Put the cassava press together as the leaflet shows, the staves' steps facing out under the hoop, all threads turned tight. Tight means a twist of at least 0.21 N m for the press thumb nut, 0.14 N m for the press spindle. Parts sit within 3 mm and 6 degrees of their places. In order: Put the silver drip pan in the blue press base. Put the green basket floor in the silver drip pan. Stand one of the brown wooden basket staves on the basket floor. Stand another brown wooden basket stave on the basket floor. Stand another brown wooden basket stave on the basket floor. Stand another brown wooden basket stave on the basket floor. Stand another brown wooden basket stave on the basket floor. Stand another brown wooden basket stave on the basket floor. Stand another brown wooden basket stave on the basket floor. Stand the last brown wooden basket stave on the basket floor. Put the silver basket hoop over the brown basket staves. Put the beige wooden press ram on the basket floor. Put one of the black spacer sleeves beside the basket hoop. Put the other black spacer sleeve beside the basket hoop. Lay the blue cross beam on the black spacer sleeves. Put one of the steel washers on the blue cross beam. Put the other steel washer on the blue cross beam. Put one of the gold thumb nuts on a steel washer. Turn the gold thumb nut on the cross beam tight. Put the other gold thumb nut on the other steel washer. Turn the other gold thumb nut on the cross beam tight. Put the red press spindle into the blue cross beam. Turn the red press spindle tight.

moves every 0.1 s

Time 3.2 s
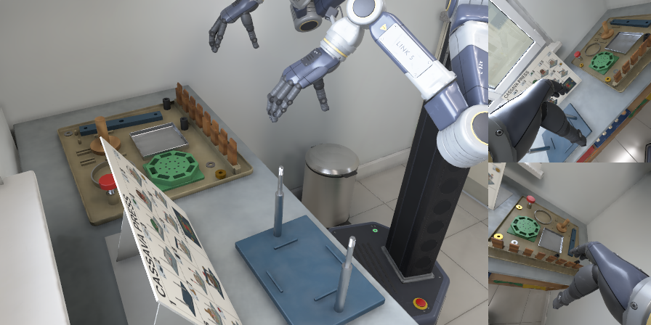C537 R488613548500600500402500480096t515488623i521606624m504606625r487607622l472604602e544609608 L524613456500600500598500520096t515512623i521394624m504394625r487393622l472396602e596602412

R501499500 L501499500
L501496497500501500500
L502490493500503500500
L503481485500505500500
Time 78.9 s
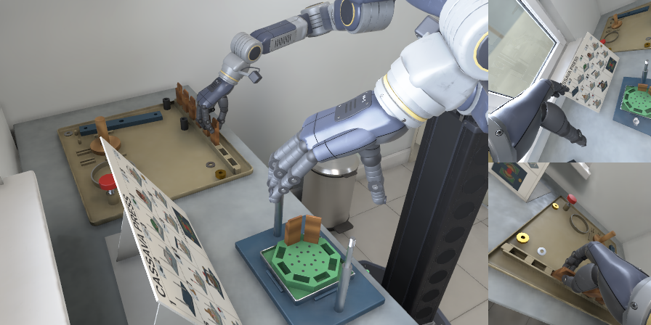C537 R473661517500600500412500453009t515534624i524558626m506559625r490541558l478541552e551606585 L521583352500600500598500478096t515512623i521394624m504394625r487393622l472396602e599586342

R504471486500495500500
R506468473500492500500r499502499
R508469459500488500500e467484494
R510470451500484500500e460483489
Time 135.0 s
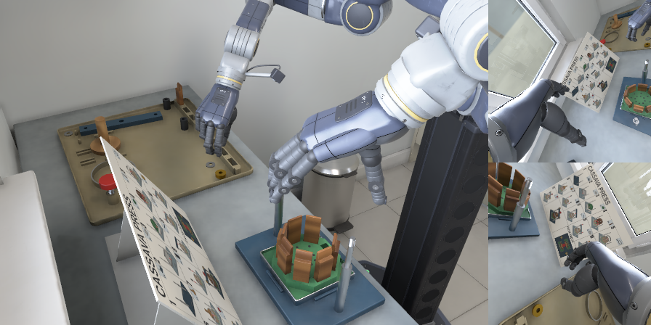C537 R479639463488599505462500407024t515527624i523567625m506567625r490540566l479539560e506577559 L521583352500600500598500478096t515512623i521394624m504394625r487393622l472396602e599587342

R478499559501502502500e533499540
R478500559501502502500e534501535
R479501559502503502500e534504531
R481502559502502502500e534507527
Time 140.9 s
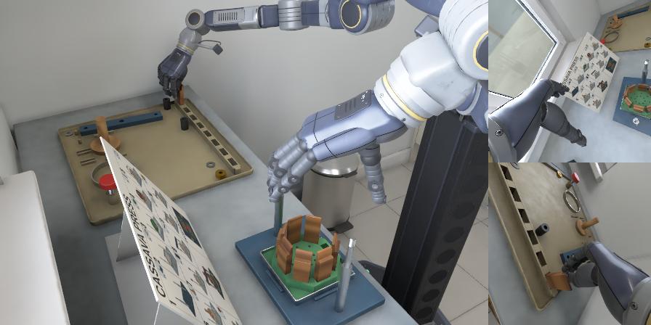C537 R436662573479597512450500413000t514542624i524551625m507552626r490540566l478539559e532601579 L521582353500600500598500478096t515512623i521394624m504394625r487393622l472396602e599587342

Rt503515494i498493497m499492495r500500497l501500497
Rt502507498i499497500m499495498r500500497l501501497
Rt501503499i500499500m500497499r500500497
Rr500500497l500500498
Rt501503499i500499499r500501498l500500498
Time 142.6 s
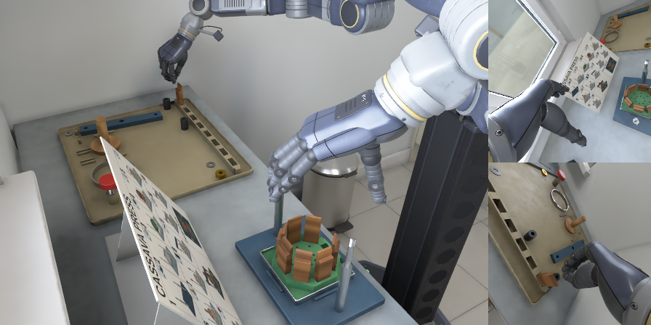C537 R437649574480597515437500423000t515541624i524552625m507552625r490541561l479540555e537593584 L521582353500600500598500478096t515512623i521394624m504394625r487393622l472396602e599587342

R507490505500523500500t500486500i501513501m500513500r499500504l500499504
R506492505501525501500t500487500i500512500m500513500l500499504
R505496503501521501500t500492501r500500502l500500502e511481506
R504500502500515501500r500500502e504485503
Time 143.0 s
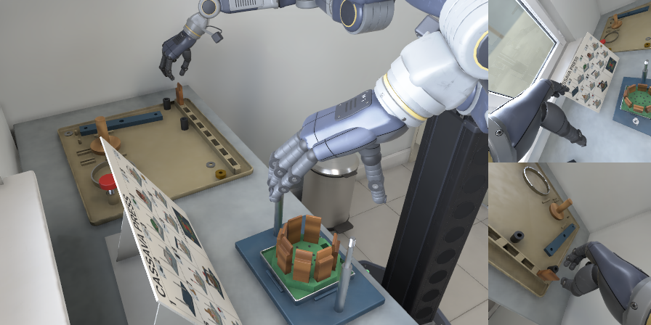C537 R440647576486596522415500447024t515527624i524566625m507566625r490541565l478539559e544586588 L521582353500600500598500478096t515512623i521394624m504394625r487393622l472396602e599587342

R503507501500509500500t500499500
R502512500r500499501
R501509500
hold
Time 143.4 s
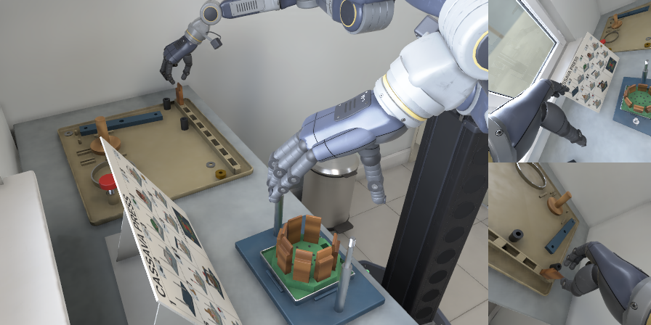C537 R440651576487597523412500452025t515527624i524566625m507567625r490540566l478539559e544586588 L521583353500600500598500478096t515512623i521394624m504394625r487393622l472396602e599587342

R501500500
hold
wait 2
R501505500
R501512500500501500500
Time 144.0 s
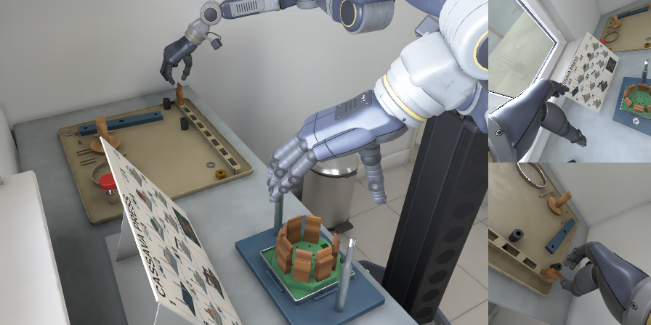C537 R440652576487597523412500452025t515527624i524566625m507567625r490540566l478539559e544586588 L521582353500600500598500478096t515512623i521394624m504394625r487393622l472396602e599587342

R501518500
R501520500t500503500i500497500m500496500
R501518500t500504500i500496500e498507498
R501513500m500495500
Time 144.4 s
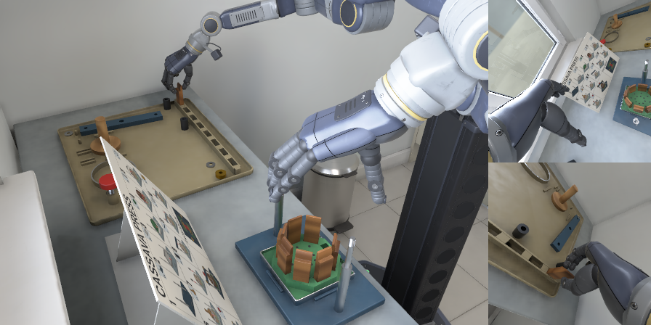C537 R440660576488597523412500452020t515529624i524564625m507564625r490540566l478539559e543591587 L521583353500600500598500478096t515512623i521394624m504394625r487393622l472396602e599587342

R501507500t500503500i499496500m500495500
Rt500503500i499496500m500495500
Rt500503500i500496500m500495500
Rt500503500i500496500m500495500
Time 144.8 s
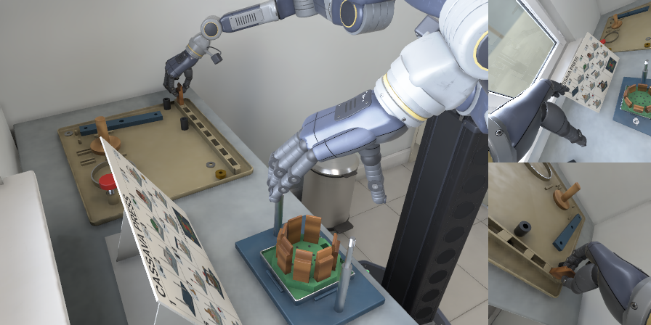C537 R440662576488597523412500452013t515532624i523560625m507559625r490540566l478539559e543592587 L521582353500600500598500478096t515512623i521394624m504394625r487393622l472396602e599587342

Rt500499500i500496500m499500500
Rt500504499i500499500m499498499
Rt501511497i499498499m499496498r500500498l501500498
Rt501517495i499495498m500493497r500500497
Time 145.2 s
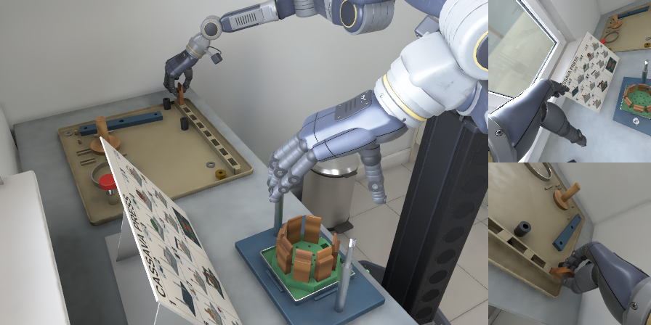C537 R440662576488597523412500452011t515532624i524558626m506558626r490540566l478539559e543592587 L521582353500600500598500478096t515512623i521394624m504394625r487393622l472396602e599587342

R501498500i499494497m500492496r500500497l501501497
R501490500t501515495i499492497m500491496r500500497
R502481498r500500497l501500498
R507473489499496500500r500500497l500500498
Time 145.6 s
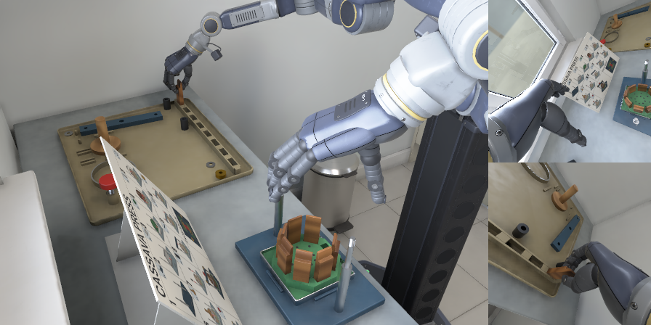C537 R440658576487597523412500452009t515534624i524558625m507558625r490540562l479540556e543590588 L521582353500600500598500478096t515512623i521394624m504394625r487393622l472396602e599587342

R512470478499490500500r500500497l500500498
R519473464500483500500e509489504
R525480452500478500500r500501497l500501498e511491504
R527489446500475500500e507500502
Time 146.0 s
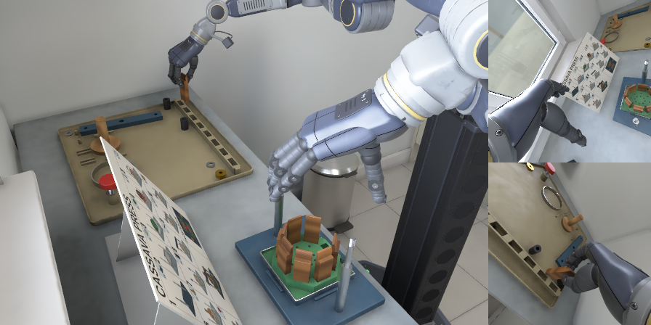C537 R448647561482597519426500433009t515534624i524558625m507558625r490540559l479540553e548585590 L521582353500600500598500478096t515512623i521394624m504394625r487393622l472396602e599587342

R528496444500474500500e502506500
R528499443500474500500r500501499l500501498e499508499
R528500444499474500500e496509498
R528500444499474499500e489507496
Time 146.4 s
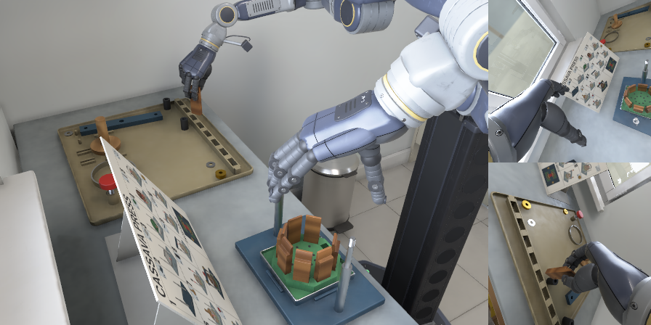C537 R460646536476596511457500410009t515534624i524558625m507558625r490541557l478542551e549587590 L521582352500600500598500478096t515512623i521394624m504394625r487393622l472396602e599587342

R528500444500474499500r499501499e485506495
R528500444500474500500e481507493
R527499444499475500500e477506491
R527499444499475500500e472504488
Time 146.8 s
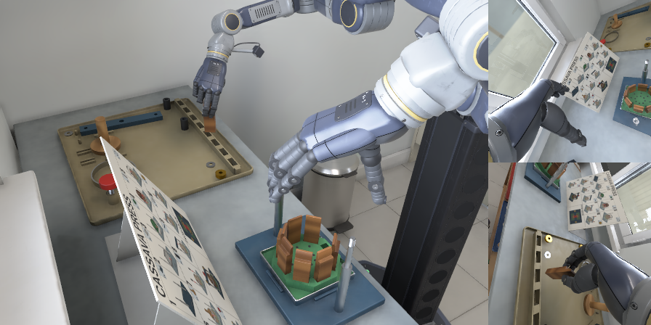C537 R472646511474596501496500400009t515534624i524558625m507558625r490542556l478542551e541590587 L521583352500600500598500478096t515512623i521394624m504394625r487393622l472396602e599587342

R528500444500474500500e468506484
R528500445500474499500e464505480
R527499445499474499500e461504475
R527500445500475500500e459504469
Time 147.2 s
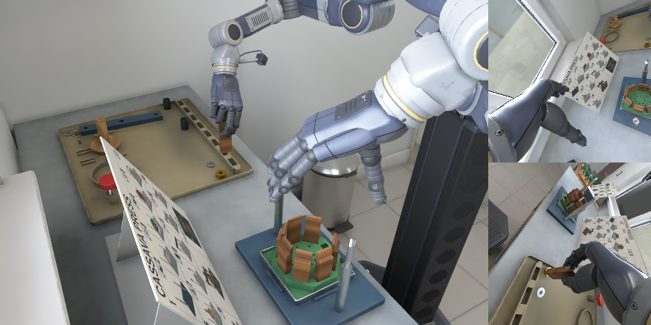C537 R484646486476597491535500406009t515534624i524558625m507558625r490542556l478542551e526591578 L521583352500600500598500478096t515512623i521394624m504394625r487393622l472396602e599587342

R527500444500475500500e459504465
R527499445499474500500e459504457
R527499446499475500500e462505452
R524499449499477500500e467504451
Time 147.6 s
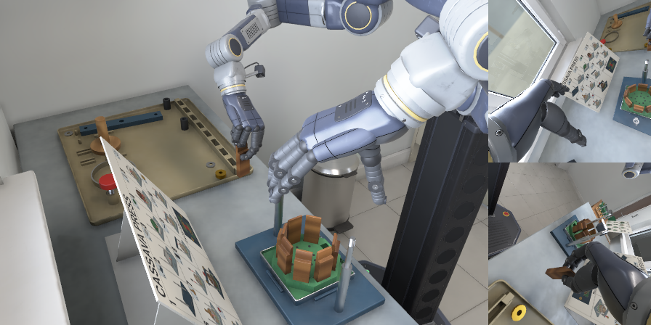C537 R496646461481597483568500427009t515534624i524558625m507558625r490542556l478542551e508593560 L521583352500600500598500478096t515512623i521394624m504394625r487393622l472396602e599587342

R522499455500479500500e473503452
R517500467500484500500e482503462
R511499480499490500500e490502475
R505499491
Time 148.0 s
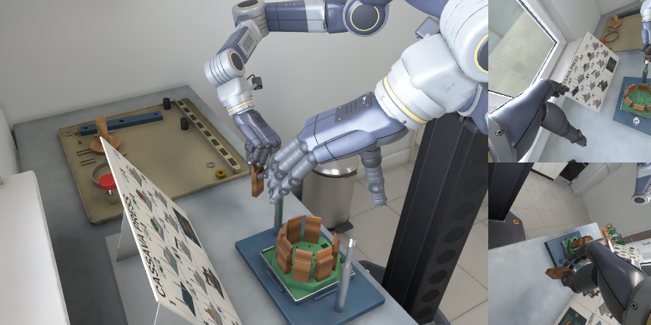C537 R503646445486597478584500446009t515534624i524558625m507558625r490542556l478542551e499593543 L521583352500600500598500478096t515512623i521394624m504394625r487393622l472396602e599587342

hold
R501500502500500500500
hold
B500499501
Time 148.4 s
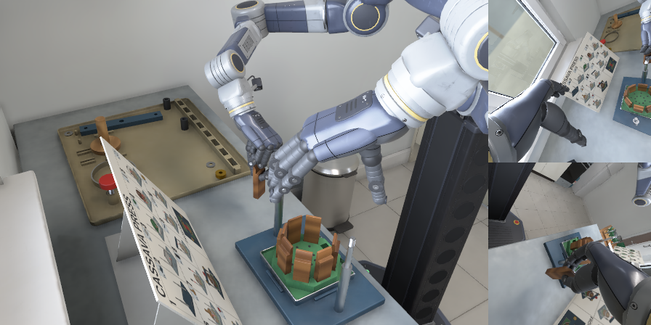C537 R504646444486597478585500447009t515534624i524558625m507558625r490542556l478542551e499594542 L521583352500600500598500478096t515512623i521394624m504394625r487393622l472396602e599587342

B500494509
B501484524
B503472541
B504463554
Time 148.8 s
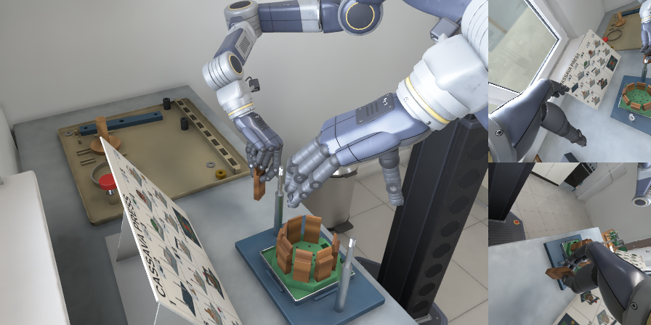C537 R504646443488597478588500453009t515534624i524558625m507558625r490542556l478542551e492594541 L528583352500600500599500485096t515512623i521394624m504394625r487393622l472396602e605586348

B505457562
B505455565
B505457564
B504462557
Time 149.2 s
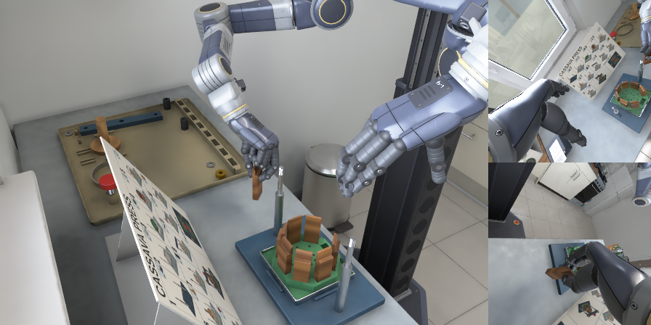C537 R503646443493597475596500470009t515534624i524558625m507558625r490542556l478542551e473594536 L544582359500600500600500505096t515512623i521394624m504394625r487393622l472396602e621587369

B503470546
B502480530
B501492513
hold
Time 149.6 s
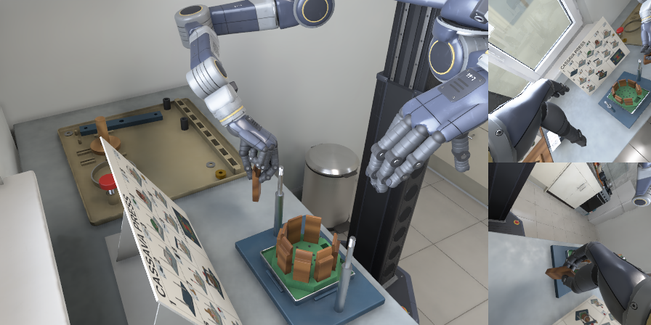C537 R502646442495597474598500480009t515534624i524558625m507558625r490542556l478542551e464594531 L551582363500600500599500514096t515512623i521394624m504394625r487393622l472396602e628587380

hold
hold
hold
hold
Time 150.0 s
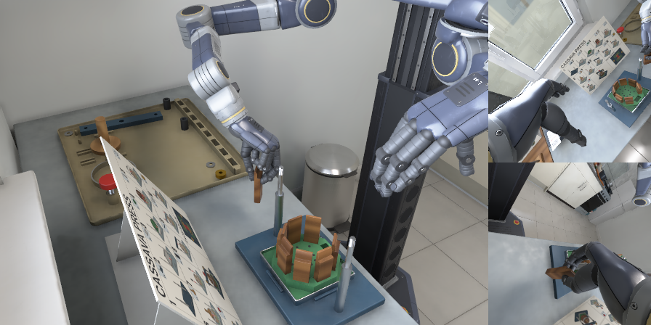C537 R503646441495597475598500480009t515534624i524558625m507558625r490542556l478542551e464594531 L552583361500600500599500514096t515512623i521394624m504394625r487393622l472396602e628587379

hold
R500499501
hold
hold
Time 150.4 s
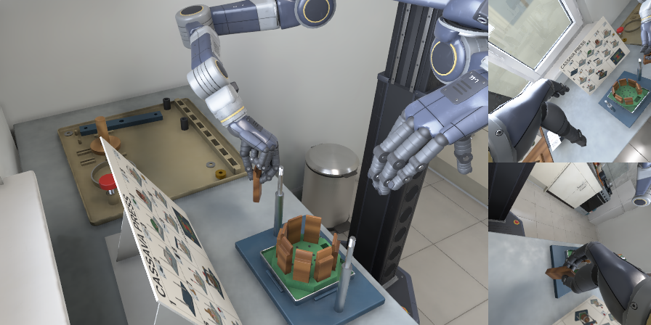C537 R503646441495597475598500480009t515534624i524558625m507558625r490542556l478542551e464594531 L552583362500600500599500514096t515512623i521394624m504394625r487393622l472396602e628587379

hold
hold
hold
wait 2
R508498505500499500500t502515495r500501500
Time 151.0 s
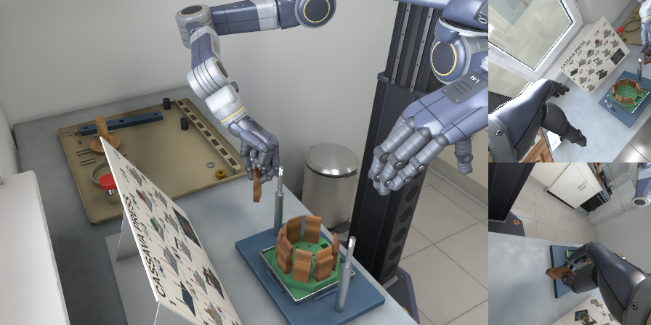C537 R503646441495597475598500480009t515534624i524558625m507558625r490542556l478542551e464593531 L552583362500600500599500514096t515512623i521394624m504394625r487393622l472396602e628587379

R518496508500497500500
R531495507500493500500
R542494502500488500500e500497480
R546496485500482500500e504497456
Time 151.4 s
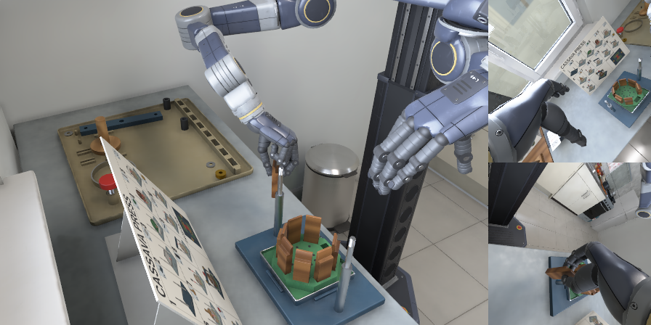C537 R515644443498597474600500491009t516534624i524558625m507557625r490543556l478542551e464593527 L552583362500600500599500514096t515512623i521394624m504394625r487393622l472396602e628587379

R546498467500477500500e512500435
R545499458500474500500e523501424
R543499456500475500500e532500426
R533499456499478500500e537498435
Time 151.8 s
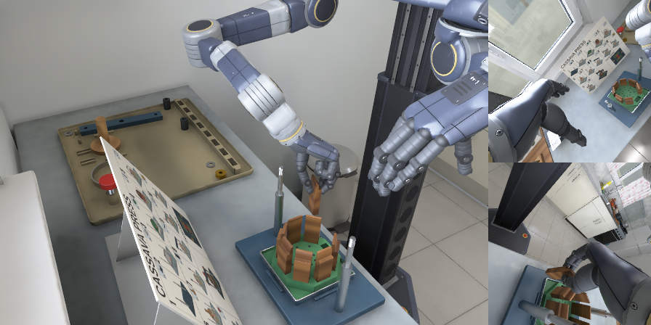C537 R535644426507597476596500527009t516534624i524558625m507557625r490543556l478542551e474593496 L552583361500600500599500514096t515512623i521394624m504394625r487393622l472396602e628587379

R520499458499482500500e539496445
R504501463499488500500e534495459
R492504469499493500500
R491510482499497500500
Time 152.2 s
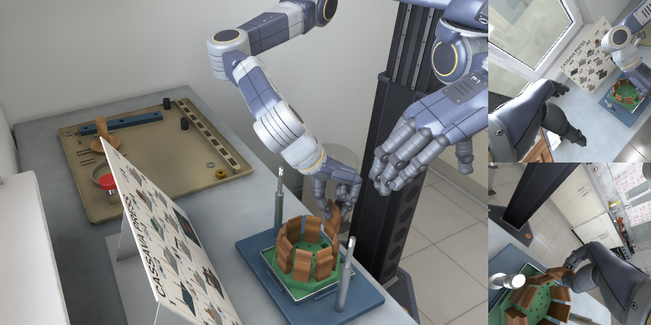C537 R539645409512597477589500547009t516534624i524558625m507557625r490543556l478542551e489591477 L552583362500600500599500514096t515512623i521394624m504394625r487393622l472396602e628587379

R496514494500499500500
R499509500
R500502501
hold
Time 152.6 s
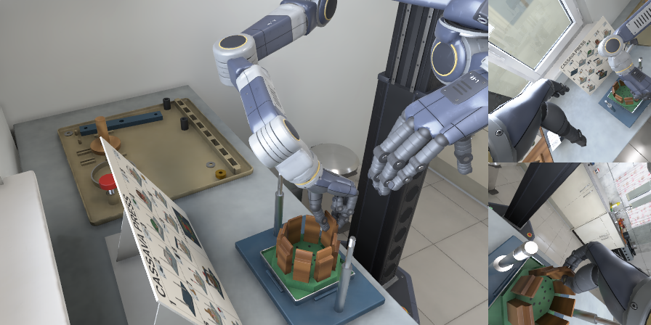C537 R538649407513597478588500547009t516534624i524558625m507557625r490543556l478542551e491593476 L552583362500600500599500514096t515512623i521394624m504394625r487393622l472396602e628587379

hold
hold
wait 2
R500499503
hold
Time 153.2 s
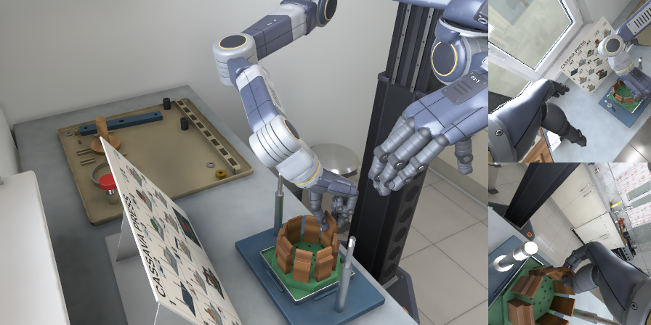C537 R538649407512597478588500547009t516534624i524558625m507557625r490543556l478542551e491593476 L552583362500600500599500514096t515512623i521394624m504394625r487393622l472396602e628587379

hold
hold
R501501502499499500500
R502503502498498500500
R501504502
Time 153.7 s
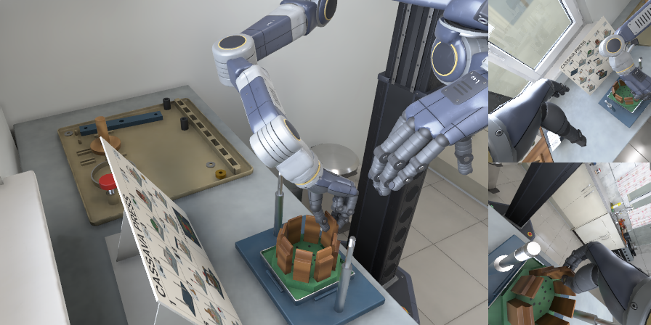C537 R538650407513596476587501549009t516534624i524558625m507557625r490543556l478542551e491593476 L552583362500600500599500514096t515512623i521394624m504394625r487393622l472396602e628587379

R501505502
R500507502499500500500
R500508502
R500509502
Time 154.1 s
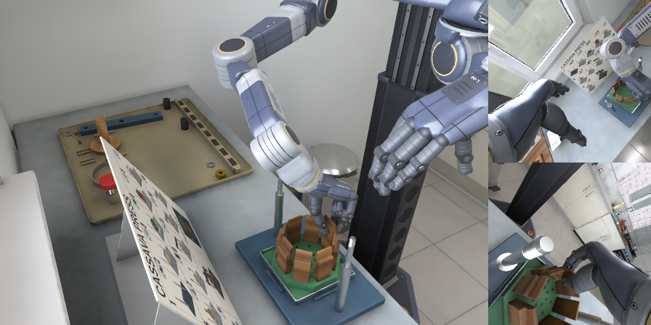C537 R538653408513596476587501549009t516534624i524558625m507557625r490543556l478542551e491595477 L552583362500600500599500514096t515512623i521394624m504394625r487393622l472396602e628587379

R500508501
R501505501
R501501502
hold
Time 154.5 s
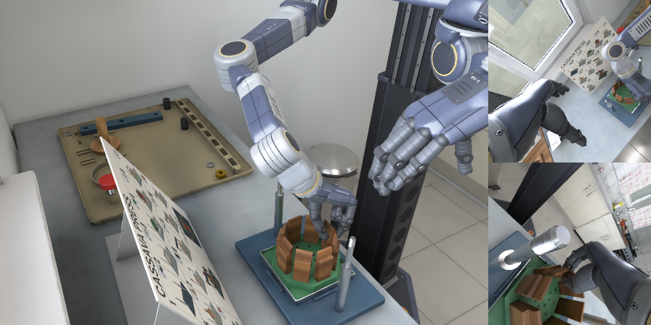C537 R539656407513596475587501549009t516534624i524558625m507557625r490543556l478542551e491597477 L552583362500600500599500514096t515512623i521394624m504394625r487393622l472396602e628587379

hold
hold
R500500501t500508498i499496499m499496499
Rt499500500i500499500m500499500
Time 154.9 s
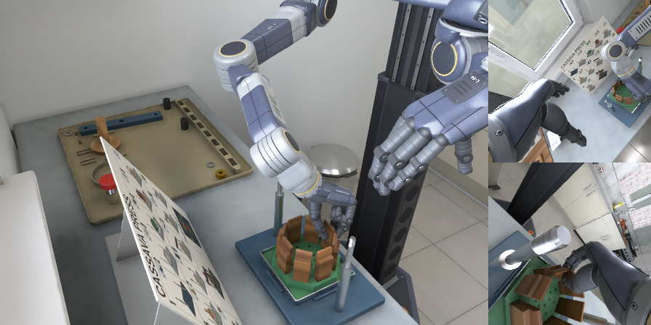C537 R538656407513596475587501549010t516533624i524558625m507558626r490543556l478542551e491597477 L552583362500600500599500514096t515512623i521394624m504394625r487393622l472396602e628587379

Rt500498500i500501500m500501500
Rt500497500i500503500m500503500
Rt500497500i500504500m500504500
R500498502t500496500i500505500m500507500r500499502l500499501
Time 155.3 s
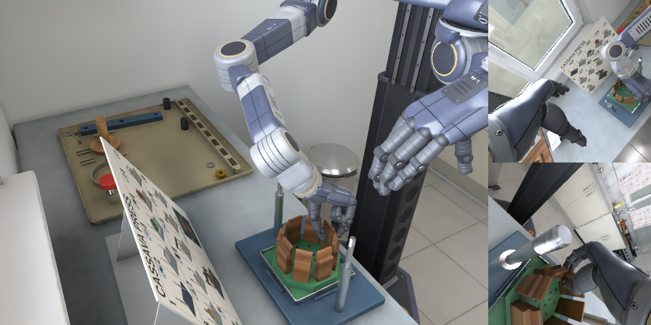C537 R538656407513596475587501549017t515529624i524562625m507561626r490543556l478542551e491597477 L552583362500600500599500514096t515512623i521394624m504394625r487393622l472396602e628587379

R501490502t500498500i500504500r500500504l501498505
R501481502m500503500r500499504l500499504e498489498
R500477501r500498506l501498504e498486498
R499478501r500498505l501499504
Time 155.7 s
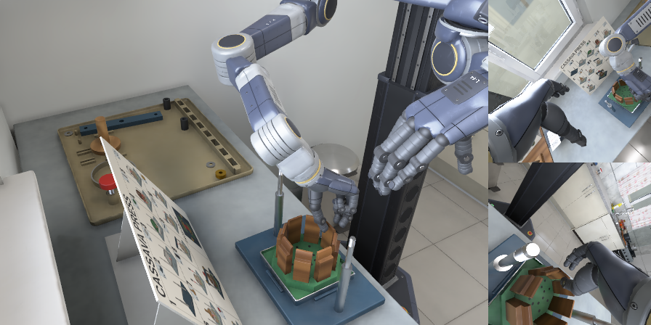C537 R538648407513596475587501549022t515528624i524565625m507566626r490541562l478539556e490593476 L552583362500600500599500514096t515512623i521394624m504394625r487393622l472396602e628587379

R500486502m499500500r500499504l501499504
hold
Rr500500502
Rr500500501l500500501
Ri500501500
Rt499493502i500511501m500504500r500500501
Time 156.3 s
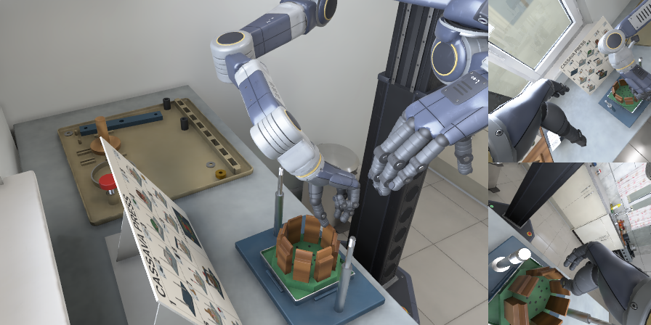C537 R538646407513596475587501549022t515528624i524565625m506566626r490540566l479539559e490591477 L552583362500600500599500514096t515512623i521394624m504394625r487393622l472396602e628587379

Rt498472501i500528499m500516500r499501515l500499505
Rt498454494i499546492m500540496r498525542l499507529
Rt500451486i498548484m498553487r495566544l495540545
Rt499464483i497532486m498546483r499587519l489578524
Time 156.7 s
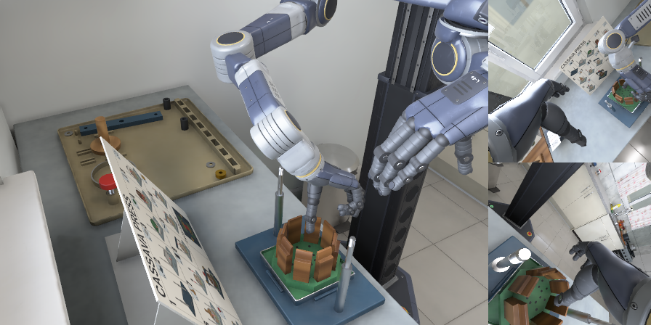C537 R538646407513596475587501549096t514484621i523611619m506604622r488565609l477547592e490592477 L552583362500600500599500514096t515512623i521394624m504394625r487393622l472396602e628587379

Rt501480486i498519488l491577493
Rm499510493l495545479
Rt501497496r500508495l501512489
R499498502t501502502i500495504m500495504r500497504l503498502
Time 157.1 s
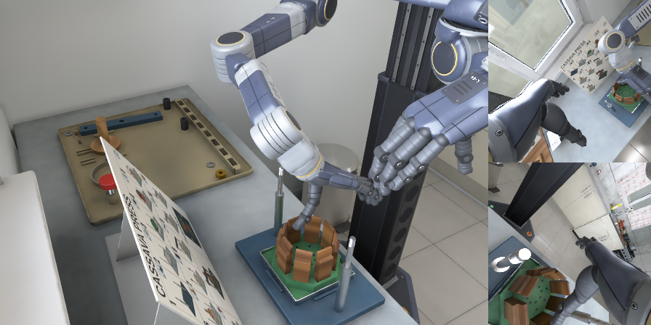C537 R538646407513596475587501549096t515464607i521630607m504630609r488630605l469623586e490592477 L552583362500600500599500514096t515512623i521394624m504394625r487393622l472396602e628587379

R494495505500503500500t500511509i500489509m500489509r500490509l503497503
R487490509501507500500t500505505i500499501m500499501r500494505
R477483516501512500500t501500500i500498501m500498501r500497502
R468476522502517500500t501500500i500496503m500496503r500497502l501498502e469489532
